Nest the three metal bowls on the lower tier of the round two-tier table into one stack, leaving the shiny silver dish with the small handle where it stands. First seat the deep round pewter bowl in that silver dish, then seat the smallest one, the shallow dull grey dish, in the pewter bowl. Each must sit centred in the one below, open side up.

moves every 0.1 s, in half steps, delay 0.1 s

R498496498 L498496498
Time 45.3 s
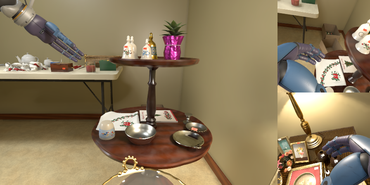C515 R504519210507557582597514482116t515473639i523611642m506611642r489611637e443577093 L444497389579561503522477405116t515527639i523389642m506389642r489389637e305528365

Li499500500m500502500
Li497500500m499521499r500512501
Li495500500m498554482r499550491
Li494500500m500567458r500572464
Li495500500m502549443r502560437
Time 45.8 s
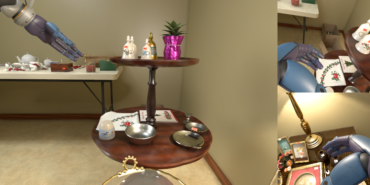C515 R504519210507557582597514482116t515473639i523611642m506611642r489611637e443577093 L444497389579561503522477405102t515527639i519389642m504431632r489425634e305528365

Lr502528446
Lr502506473
Lm500501495r501500492
Lt500499500i500501500
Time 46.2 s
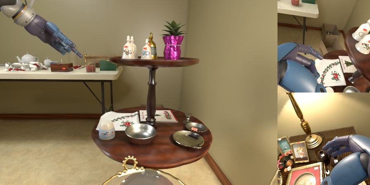C515 R504519210507557582597514482116t515473639i523611642m506611642r489611637e443577093 L444497389579561503522477405085t515527639i515389642m506466582r491469573e305528365

L496506502506504501500t500496502i500504500
L493522505512510503500t500493502i500507500
L489542511519516508500t500490502i500509500
L484556514527522509500t500489501i500510500e445514457
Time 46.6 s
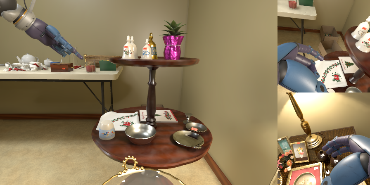C515 R504519210507557582597515482116t515473639i523611642m506611642r489611637e443577093 L443501390578563503518482403077t515522640i515395642m506466580r491468571e302529363

L484564516531524510500t500491503i500511500e439512452
L482564516531526510500t500489501i500511500e442510451
L488564517529526512500t500489501i500511500e448504460
L494564515531526512500t500489498i500510500e458500467
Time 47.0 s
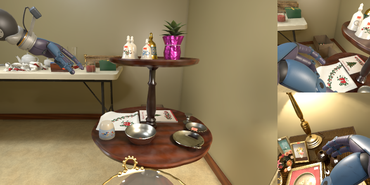C515 R504519210507557582597514482116t515473639i523611642m506611642r489611637e443577093 L440515393573568503501504400055t515507645i515409642m506466580r491468571e291531354

L507562513531526510500t500495499i500510500e471498476
L519560508531526510500i500510500e485494490
L536556506529524510500t500495499i500511500e503492508
L552554502529524512500t500495500i500511500e523492525
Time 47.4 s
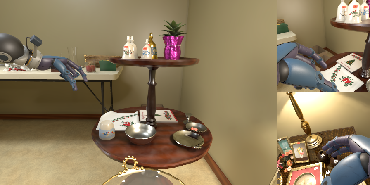C515 R504519210507557582597514482116t515473639i523611642m506611642r489611637e443576093 L442529396568573506481525405042t515501643i515422642m506466580r491468571e285530349

L575548499529524512500t500492501i500511500e545492542
L593544493529524510500t500490501i500511500e564488554
L604538490527524509500t499489501i500507500e579488562
R498498498 L610530489525522509500t499488501i500505500e591484565
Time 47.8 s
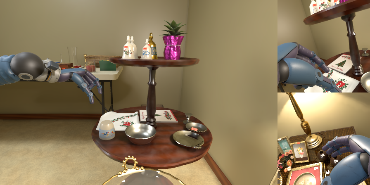C515 R504519210507557582597514482116t515473639i523611642m506611642r489611637e443576093 L459540396563577510463541417026t516492644i515437642m506465580r491468571e293528357

L612526487523518507500t499488500i500504500e599482564
L613522485523518507500t499488500e603474563
L613524485521518507500t499497500i500505498m500501499r500500498e606470559
L614522488521518507500t499500500i500501500m500501501r500500499e612460558
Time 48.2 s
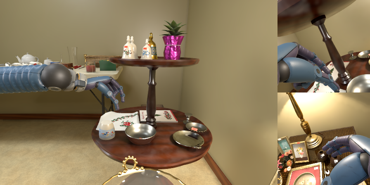C515 R504519210507557582597515482116t515473639i523611642m506611642r489611637e443577093 L482547395559579514449551431012t516479644i515441642m506465580r491468571e312523371

L614522490523518509500t499497500e614446556
L612526493523520509500t499496500i500501500m500501500e619438551
L609528501523522509500t499495500i500503499m501501497r500500498e621428545
L604532509525522509500t499498500i499500500m500501500r500500501e624416539
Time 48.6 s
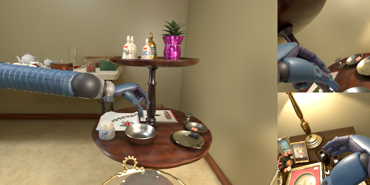C515 R504519210507557582597514481116t515473639i523611642m506611642r489611637e443576093 L506553394557580519437557448011t516479645i515442642m506465580r491468570e336513382

L585526510523518507500t499498500i500501500r500500501e613414530
L553516510516512504500t498496500i500503499m500501498r500500499e580430518
L527506509510508503500t498498500i500499500m500501501r500500501e549452510
L517506508506506503500r500500501e538474505
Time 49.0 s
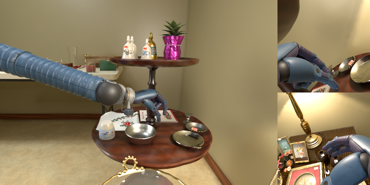C515 R504519210507557582597514482116t515473639i523611642m506611642r489611637e443576093 L522559396555580524429560464007t516477645i515444641m506465579r491468569e357497389

L517506508506506503500t499500499m500501502
L519500508508506501500
L517504508508506503500
L519506506508506503500
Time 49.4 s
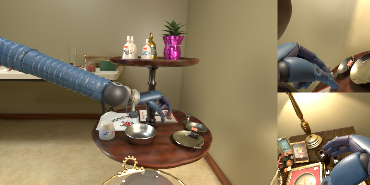C515 R504519210507557582597514482116t515473639i523611642m506611642r489611637e443576093 L526561399554580526426560470008t516476644i515441642m506465580r491468571e363493389

L523506507508508503500
L535516512512512503500m500501501e520582484
L548520520517514506500t499501499e531594480
L554526521519516506500e545590477
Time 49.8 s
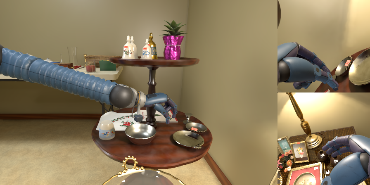C515 R504519210507557582597514482116t515473639i523611642m506611642r489611637e443576093 L533565401554580528422559480008t516475644i515441642m506465580r491468571e366503388

L552522518518516504500m500500501e549566480
L544516515516514504500e546544483
L527506509
L508500503504502500500
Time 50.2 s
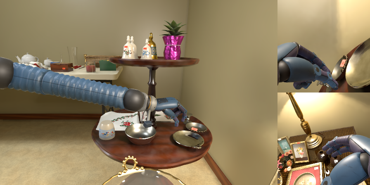C515 R504519210507557582597514482116t515473639i523611642m506611642r489611637e443577093 L543570406553578532418557495007t516474644i515441642m506465581r491468571e374516384

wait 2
Lm500501501
Lt499502498
hold
L496490498
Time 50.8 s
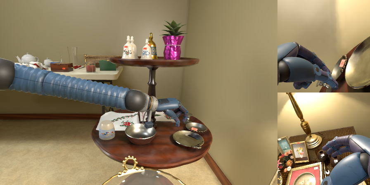C515 R504519210507557582597514482116t515473639i523611642m506611642r489611637e443577093 L543570406553578532418557496006t516474644i515441642m506465581r491468571e376517384

hold
L496492500
hold
hold
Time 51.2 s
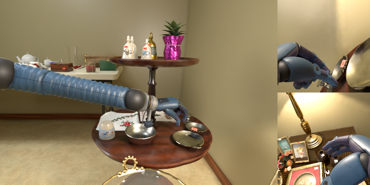C515 R504519210507557582597514482116t515473639i523611642m506611642r489611637e443577093 L543570406553578532418557496003t517471644i515441642m506465581r491468571e375516384

L502496500
L517502506
L533510512
L541518513
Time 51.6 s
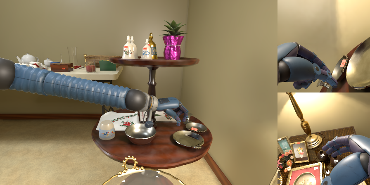C515 R504519210507557582597514482116t515473639i523611642m506611642r489611637e443577093 L545570407553578533418557496003t517471644i515441642m506465581r491468571e377517384

L537522509
L528520503
L518516500t499499498i500501500
L508510499t499500498i500505500
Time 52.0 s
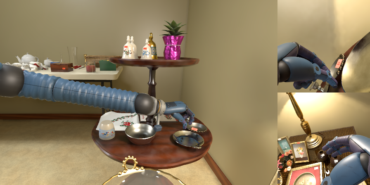C515 R504519210507557582597515482116t515473639i523611642m506611642r489611637e443577093 L552576409553578532418557495003t517471644i515441642m506465581r491468571e385523381

L502504498
L498500500t498504499i500505500
Li500505500
L498498500i500505500
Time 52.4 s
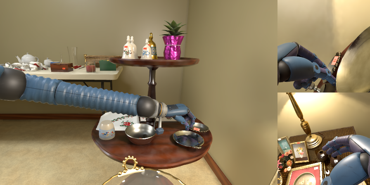C515 R504519210507557582597514482116t515473639i523611642m506611642r489611637e443577093 L554578409553578532418557496000t517466644i515445642m506465582r491468571e386525380

L498498498i500505500
Lt498496499i500503498m500500499r500500499
Lt499489499i501509496m500500497r500500496
Lt500483498i502514493
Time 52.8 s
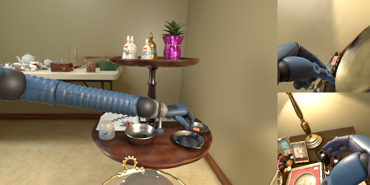C515 R504519210507557582597514482116t515473639i523611642m506611642r489611637e443577093 L554578409553578533418557496000t517466644i515448643m506465582r491468571e386525379

Lt500483498i502516492m500500497r500500496
Lt500482497i502518492m500500496r500499496
L498486500m501500496
L498468500t500483498m501500496r500499497
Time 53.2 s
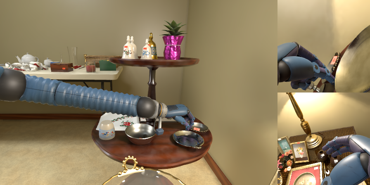C515 R504519210507557582597515482116t515473639i523611642m506611642r489611637e443577093 L554578409553578532418558496000t517463643i515449642m506464580r491468565e386525379

L498450500m500500496r500499497
L496444498
L495444493t499487498i503515493m500500496r500499497
L491442489t498493499i502510496r500499497
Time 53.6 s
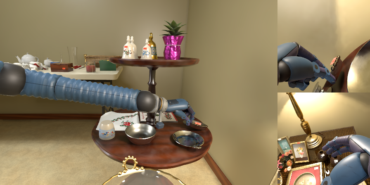C515 R504519210507557582597514482116t515473639i523611642m506611642r489611637e443577093 L553571409553578533418558496000t517462643i514449642m506463578r491467561e386520381

L491452489t499491499i503511495m500500496
Lt499488499i502513494r499498498
Lt499486498i502515493
Lt499484498i502516492m500500496
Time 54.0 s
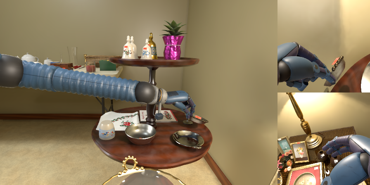C515 R504519210507557582597514482116t515473639i523611642m506611642r489611637e443577093 L552563408553578533418557496000t517463643i515449642m506463577r491465558e384514384

L498494498t500483498i503517492
hold
Lm500500496
L498494498
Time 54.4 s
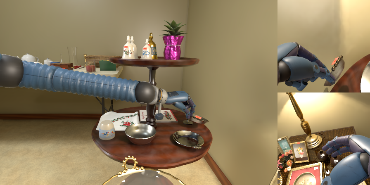C515 R504519210507557582597514482116t515473639i523611642m506611642r489611637e443577093 L552563407553578532418557496000t516462643i515449642m506463576r490464557e384514384

hold
L498492498
hold
L498494498
hold
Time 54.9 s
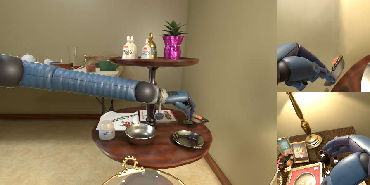C515 R504519210507557582597514482116t515473639i523611642m506611642r489611637e443577093 L552563407553578532418557496000t516462643i515449642m506463575r490464557e384514384

L497496494
L481498474500492498500e490516497
L464500451502482496500
L450500433505474495500
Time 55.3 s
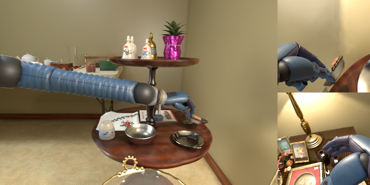C515 R504519210507557582597515482116t515473639i523611642m506611642r489611637e443577093 L550563404552578534419558493000t516462643i515449642m506463575r490464557e383515384

L445502425507470495500
L441502420507468495500e478546485
L441504420505466495500e488548482
L443504419505466495500
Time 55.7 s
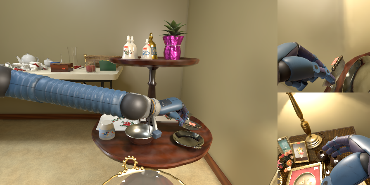C515 R504519210507557582597515482116t515473639i523611642m506611642r489611637e443577093 L539564390547575548424561478000t516462643i515449642m506463575r490464557e375523382

L445510421507468495500
L447508421507468495500
L449508423504468497500e515578460
L449510423504466497500m500500496e521578456
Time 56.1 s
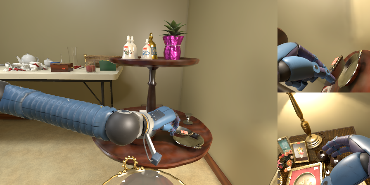C515 R504519210507557582597515482116t515473639i523611642m506611642r489611637e443576093 L527566374538571559433565464000t516462643i515449642m506463575r490464557e374535377

L451512426507468495500e524578453
L454518432506472497500e518572454
L458524445504478498500
L468530462
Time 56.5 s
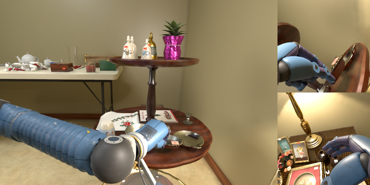C515 R504519210507557582597515482116t515473639i523611642m506611642r489611637e443577093 L517570361527568568444568454000t516462643i515449642m506463574r490464557e377549369

L479536477502494500500m501500496
L489530491
L496520498
L498508498
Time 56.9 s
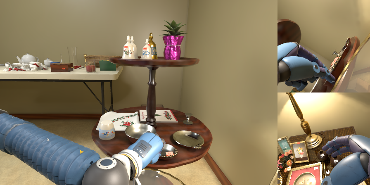C515 R504519210507557582597515482116t515473639i523611642m506611642r489611637e443577093 L513577357524568570446569452000t517462643i515449642m507463573r490464557e376555364

hold
Li503516493m500500496
hold
hold
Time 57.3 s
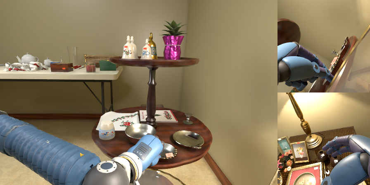C515 R504519210507557582597514482116t515473639i523611642m506611642r489611637e443577093 L513578357524567570446569452000t517462644i516449642m506464572r490464557e376556364

hold
L500496500i501517492m500500496
L500498500
hold
hold
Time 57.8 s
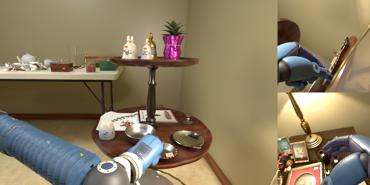C515 R504519210507557582597515482116t515473639i523611642m506611642r489611637e443577093 L513578357524567570446569452000t517462644i514449642m506464570r490464557e376556364

Lm501499496
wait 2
Lt500492499i502509497m500500498
Lt499500500i501500500m499500500
Lt500501500i500499500m499500500
Lm501500500
